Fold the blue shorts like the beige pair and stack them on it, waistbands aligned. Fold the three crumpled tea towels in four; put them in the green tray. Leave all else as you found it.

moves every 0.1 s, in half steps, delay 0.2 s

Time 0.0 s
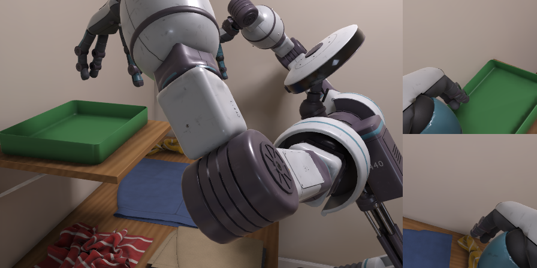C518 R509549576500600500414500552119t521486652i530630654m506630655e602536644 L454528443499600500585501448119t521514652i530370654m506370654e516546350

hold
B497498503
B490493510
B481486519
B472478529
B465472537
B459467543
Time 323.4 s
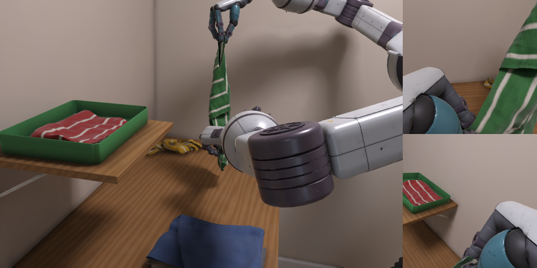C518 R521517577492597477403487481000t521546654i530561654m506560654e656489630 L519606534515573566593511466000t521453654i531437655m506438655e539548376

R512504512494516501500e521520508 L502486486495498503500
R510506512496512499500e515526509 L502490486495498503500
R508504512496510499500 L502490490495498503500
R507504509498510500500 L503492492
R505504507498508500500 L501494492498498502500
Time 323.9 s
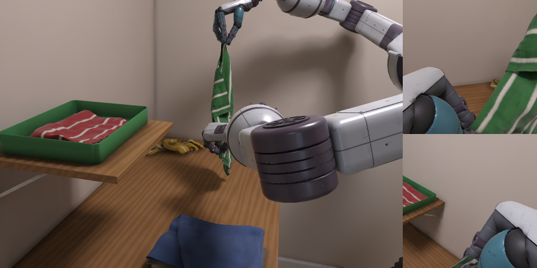C518 R524518580488596474401486495000t521546654i530561654m506560654e662494632 L520603530510577563594513468000t521453654i531437655m506438655e539545374

R506502503498506500500 L501494494498498502500
hold
R502500502500502500500
R500500502
hold
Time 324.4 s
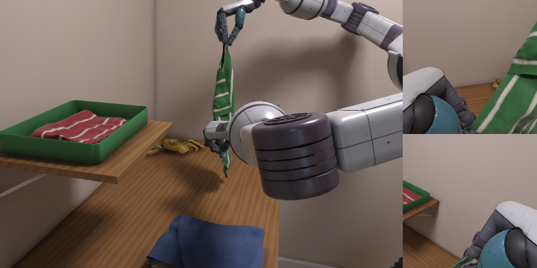C518 R525519581486595473401486501000t521546654i530561654m506560654e664496633 L520602528509578562594514469000t521453654i531437655m506438655e539544373

L500500498
hold
hold
hold
R498500500
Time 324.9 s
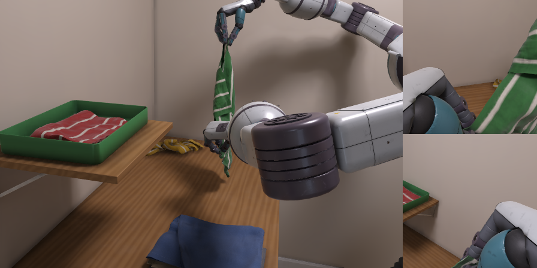C518 R525519581486595473401486502000t521546654i530561654m506560654e664496633 L520602528509578562594514469000t521453654i531437655m506438655e539544373

hold
hold
hold
hold
hold
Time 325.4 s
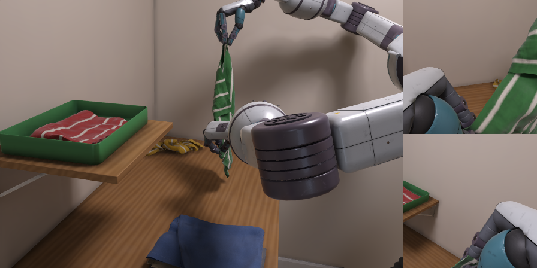C518 R525519581486595473401486502000t521546654i530561654m506560654e664496632 L520602528509578562594514469000t521453654i531437655m506438655e539544373

hold
hold
R507506507498502502500 L501494494498498502500
R513512516495504503500 L504486489493496503500
R522522528491508505500 L511478482489496506500
R529528535489510504500 L514470476486494510500e492460499
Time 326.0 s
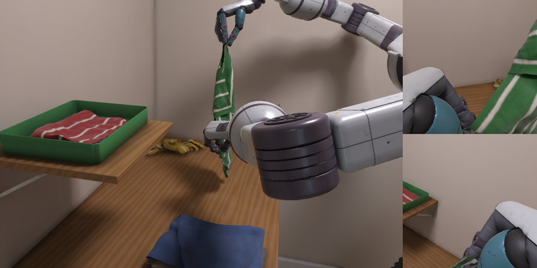C518 R525520582485595472401486503000t521546654i530561654m506560654e665496633 L520601527508579561594514470000t521453654i531437655m506438655e539543373

R535538544487510506500 L515466470482492509500
R537544545487512508500 L516462468480490511500
R537548543485514508500 L515458470480490513500
R536552541485512508500 L515458470478490512500e491446515
R532552536487510506500 L513458472478490510500e490442521
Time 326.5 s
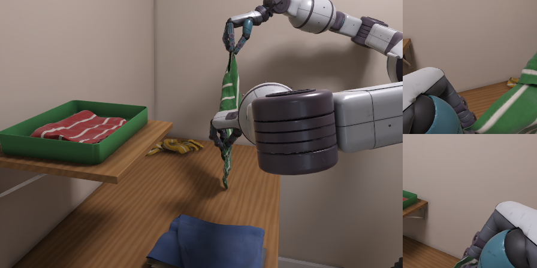C518 R533529592477590464403481514000t521546654i530561654m506560654e678509635 L524593520497587550595518474000t521453654i531437655m506438655e537534372

R531554532487506506500 L512456476478490510500e490442525
R532558530489502504500 L512462478476492510500e489446529
R532556530491498505500 L511458482476494508500e491442531
R530558525491498505500 L511458484476494508500e492440533
R531562523491498505500 L511458484474494508500
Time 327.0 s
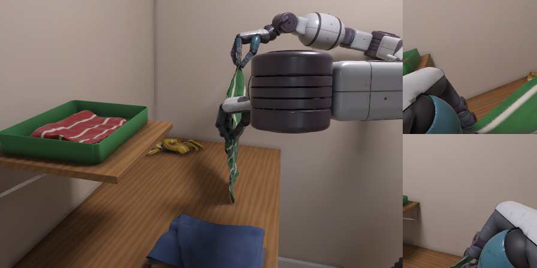C518 R541543600470584455405478522000t521546654i530561654m506560654e694522634 L526582512484593532595523478000t521453654i531437655m506438655e535521377

R531564519491498505500 L509458483474494508500
R532566517491498505500e539540486 L509458485474494508500
R528558513491498505500e537536488 L506462489477494506500
R523550510493498505500 L505466493481494507500
R517544507495498503500 L503476494485496506500
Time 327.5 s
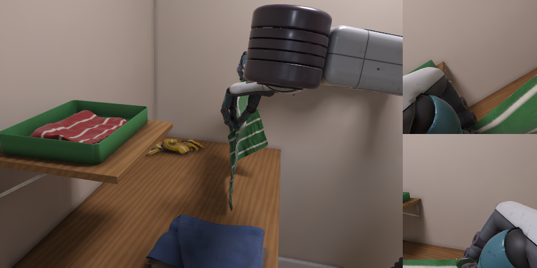C518 R550559605467579448406475522000t521546654i530561654m506560654e705531631 L529571507477597511594525478000t521453654i531437655m506438655e534506385

R510528504 L503482496489498502500
R504514501498498500500 L498490498494498501500
hold
R500500500500500500500
R500500500
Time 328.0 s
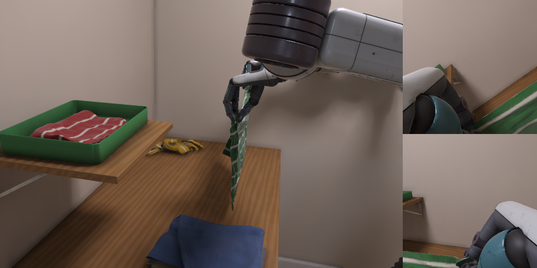C518 R553567606466576444406474522000t521546654i530561654m506560654e709535629 L529566506474596501594526478000t521453654i531437655m506438655e534499391

L502500500
hold
hold
hold
hold
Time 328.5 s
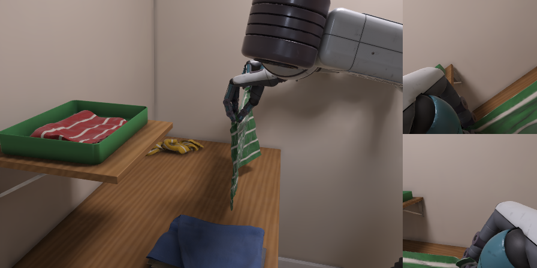C518 R553567606466576445406474522000t521546654i530561654m506560654e709535629 L530566506474596500594526478000t521453654i531437655m506438655e534499392

hold
hold
hold
hold
hold
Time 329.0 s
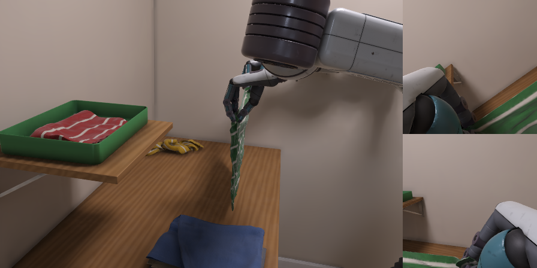C518 R553567606466576445406474522000t521546654i530561654m506560654e709535629 L530566506474596501594526478000t521453654i531437655m506438655e534499392

hold
hold
hold
hold
hold
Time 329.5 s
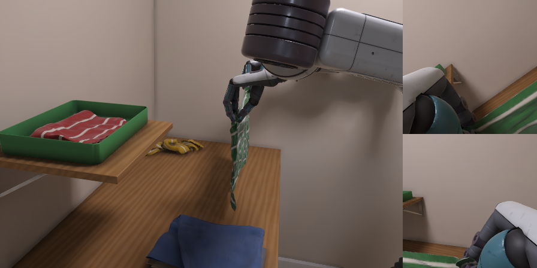C518 R553567606466576445406474522000t521546654i530561654m506560654e709535629 L530566506474596501594526478000t521453654i531437655m506438655e534499392

hold
hold
hold
hold
hold
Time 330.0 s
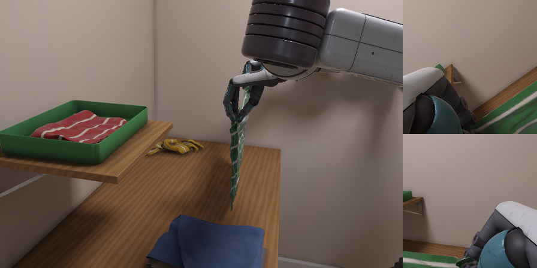C518 R553567606466576445406474522000t521546654i530561654m506560654e709535629 L530566506474596501594526478000t521453654i531437655m506438655e534499392

hold
hold
hold
hold
hold
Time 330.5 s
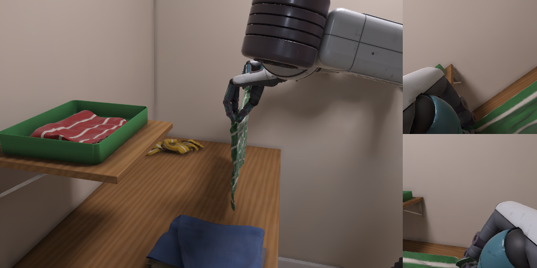C518 R553567606466576445406474522000t521546654i530561654m506560654e709535629 L530566506474596501594526478000t521453654i531437655m506438655e534499392

hold
hold
hold
hold
hold
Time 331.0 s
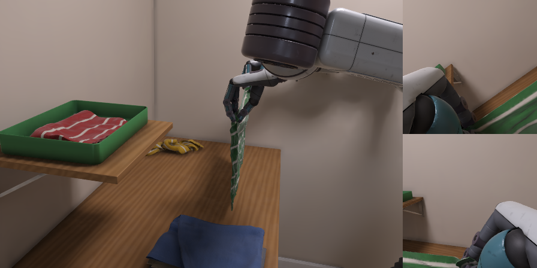C518 R553567606466576445406474522000t521546654i530561654m506560654e709535629 L530566506474596501594526478000t521453654i531437655m506438655e534499392

hold
hold
hold
hold
hold
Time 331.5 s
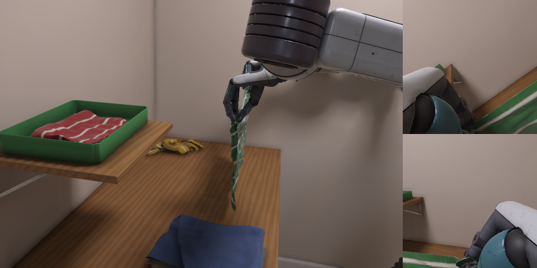C518 R553567606466576445406474522000t521546654i530561654m506560654e709535629 L530566506474596501594526478000t521453654i531437655m506438655e534499392

hold
hold
hold
hold
hold
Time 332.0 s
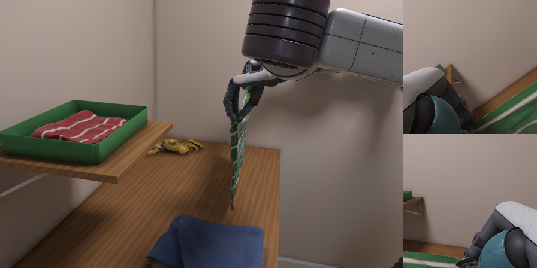C518 R553567606466576445406474522000t521546654i530561654m506560654e709535629 L530566506474596501594526478000t521453654i531437655m506438655e534499392

hold
hold
hold
hold
hold
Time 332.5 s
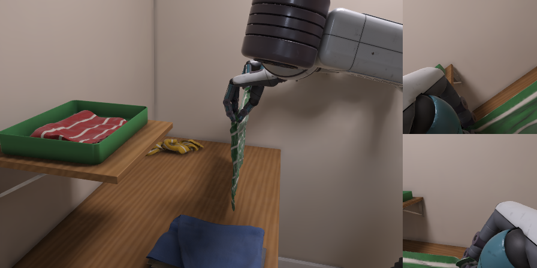C518 R553567606466576445406474522000t521546654i530561654m506560654e709535629 L530566506474596501594526478000t521453654i531437655m506438655e534499392

hold
R500504500 L500504500
R502510500 L500510500
R502514500 L500514500500500498500e500502502
R500516500498500498500e500490502 L502516500
R500520500e495482503 L502518500500500498500
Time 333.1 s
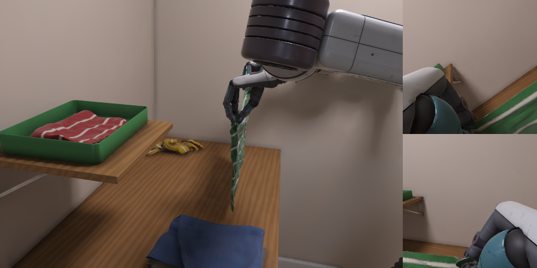C518 R553568606466576445406474522000t521546654i530561654m506560654e709535629 L530568506474596501594526478000t521453654i531437655m506438655e534500392

R502524500501500496500e500486502 L502524498498500498500
R502526502 L500526500499500496500
R500526502500500498500 L500526500
R500530500499500496500 L500528500501500496500
R500528500499500496500 L498528500501500496500
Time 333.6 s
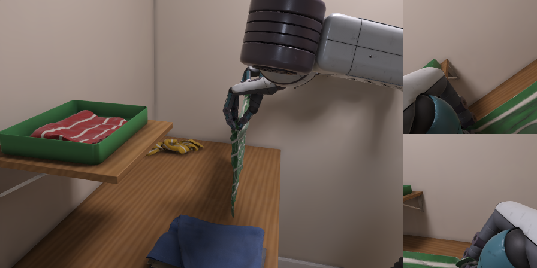C518 R553574606468577444405476522000t521546654i530561654m506560654e709533630 L530574506476597500595523478000t521453654i531437655m506438655e533501393

R496528501 L496528501
R491526503500500498500 L492526501
R481522505 L481524505e497508504
R470520507e463474514 L470522507
R462520510e453468512 L464520510
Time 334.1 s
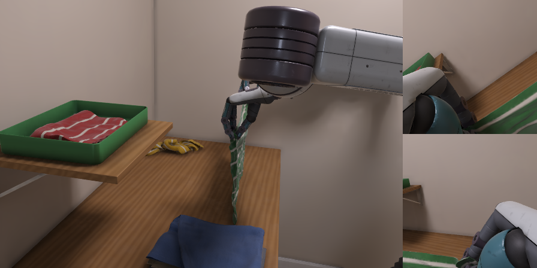C518 R552581606470577444405479522000t521546654i530561654m506560654e706531631 L529581506478598500595521478000t521453654i531437655m506438655e532507393

R458520509 L460518511
R458518511 L460520511
R462522510 L462522510
R464520508 L464520508
R466520508501500504500 L468520509502500502500
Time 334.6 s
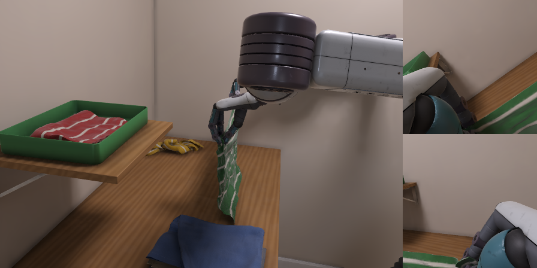C518 R543586609470577444405479522000t521546654i530561654m506560654e694525634 L520586509479598500595521478000t521453654i531437655m506438655e532509394

R468522509e465496502 L468520507501500504500
R468522507501502504500e465504504 L468520507e497508506
R468522507e465506502 L468522509501500504500e497508506
R466520507501500504500 L468520509e499512506
R468522509501500504500 L468522507501500504500e499514506
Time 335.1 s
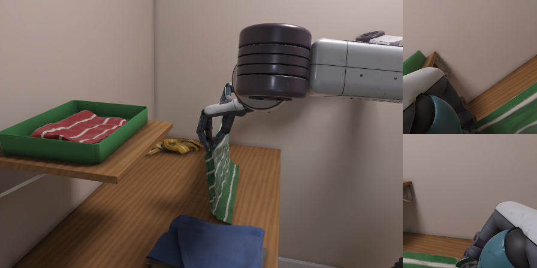C518 R533593611468577444405477522000t521546654i530561654m506560654e684523635 L510592511477597500595523478000t521453654i531437655m506438655e531513394

R468522507501500504500e467514501 L468524507501500504500
R468522507e467522501 L468522507501502504500
R468524507499500504500e470524499 L470522507501502504500
R468522507501502506500e470524499 L470524507501500504500
R468522507501502506500e474526498 L468522507503500505500
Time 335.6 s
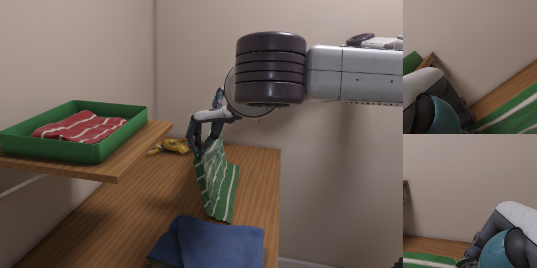C518 R524598613467576445406474521000t521546654i530561654m506560654e674526636 L501598513473596501594526478000t521453654i531437655m506438655e531517396

R470526507501500506500e478534496 L471526505503500507500
R470522507503500507500e478536496 L468520507503500509500
R470522507503502507500e481538495 L470522509501500506500
R470526507501502508500e477540494 L470528507501500506500
R468522507501500508500e477540492 L470522507503500509500
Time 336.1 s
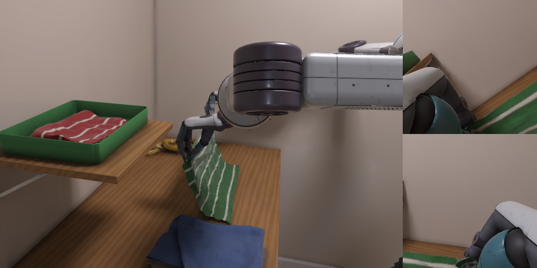C518 R516604615462575446407469521000t521546654i530561654m506560654e667534635 L493604515469595502593531478000t521453654i531437655m506438655e531521398

R470524507503500507500e477544492 L471526505503500509500
R468524507503500509500 L470522507503500507500
R470524507501500508500 L470524507503500507500
R470522507501502508500 L468520507503500509500
R468522507503502507500e478552484 L468522507501500508500e500514514
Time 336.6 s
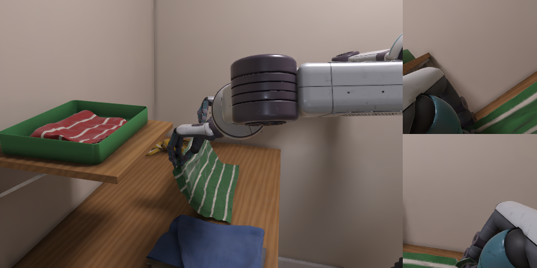C518 R508611617457573447410462521000t521546654i530561654m506560654e661545633 L485610517463593503591537479000t521453654i531437655m506438655e530526401

R468524507503500507500e477556482 L468522507501500506500e499514516
R468522507501500508500e477554480 L470520509503500509500e500516514
R470520507501502508500e479552480 L470520507503500509500
R473518506501502506500e479548480 L472518508503500507500
R475514506501500506500e479542480 L475516506501500506500
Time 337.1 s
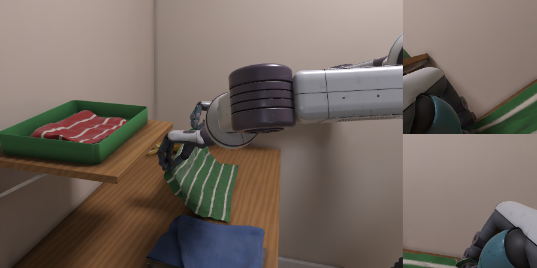C518 R499616619453571448412456520000t520546654i530561654m506560654e655558629 L476616519456590505588543480000t521453654i531437655m506438655e530531405

R477514504501500504500e479538480 L477514504501500506500
R479514505501500504500 L479512505
R481512505501502504500 L481510503501500504500
R485512504501502504500 L486510502501500504500
R488506502501500504500e488526486 L488508502
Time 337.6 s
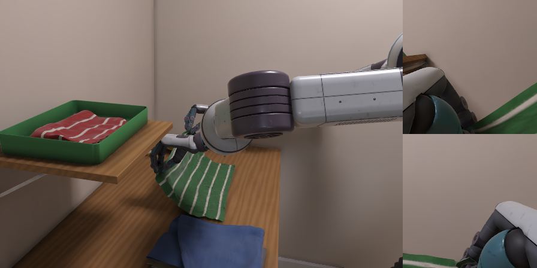C518 R493620621450569448414452520000t520546654i530561654m506560654e649568624 L470619520453588505586548480000t521453654i531437655m506438655e530535408

R489504502e490524486 L489504502502500502500
R492506501e491518490 L493506503
hold
L498500502
hold
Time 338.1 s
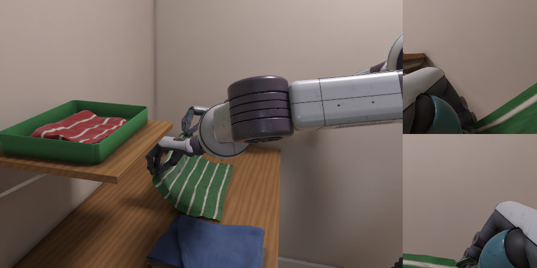C518 R490622621448568449415450520000t520546654i530561654m506559654e646574620 L467622521451587506585549481000t521453654i531437655m506438655e531537409

hold
hold
hold
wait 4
R504500501500500502500 L504500499500500502500
R508502499 L511500498
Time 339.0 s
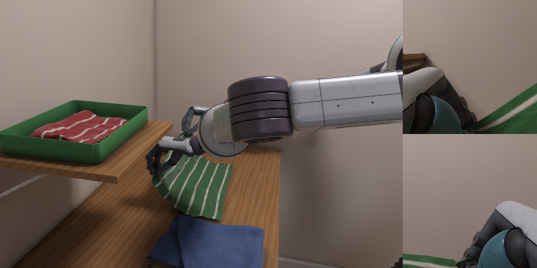C518 R490622621448568449415450520000t520546654i530561654m506559654e646574620 L467621521451587506585550481000t521453654i531437655m506438655e531537409

R512504498500498502500e513516496 L515502496500500502500
R517502497e517518495 L517502495502498502500
R521504495502498502500e521518495 L523504494502498502500
R523502496501498504500e525516496 L528504492501498504500
R529508495499496504500e528522492 L532508491499498504500
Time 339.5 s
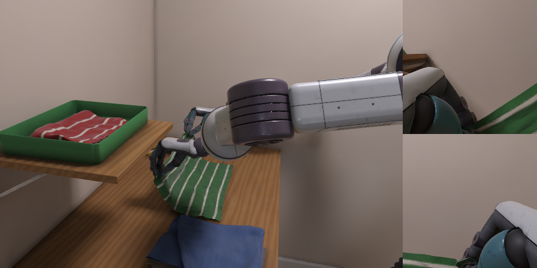C518 R493622621447568449416449519000t520546654i530561654m506559654e649577620 L470622520449586506584551482000t521453654i531437655m506438655e531538408

R532510493499496504500e530528489 L536510490499498504500
R534510493e533530487 L536506492501498506500
R534512492502498502500e535532488 L538510490501498504500
R536512492501498504500e537532488 L538512490499498504500
R534512492e536526490 L538512490499498504500e500510500
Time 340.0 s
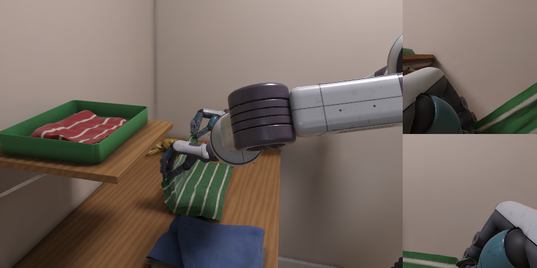C518 R500624619447567448417447517000t520546654i530561654m506559654e656582618 L479623518445583506582555483000t521453654i531437655m506438655e531540407

R534512493499500504500e535524486 L538512492501500504500e502508500
R534516493e534528481 L538514492501500504500e504512499
R534518492499500504500 L538516490501500504500e504516501
R532516491 L538518490499500504500
R532518493501500504500 L536518490499500504500
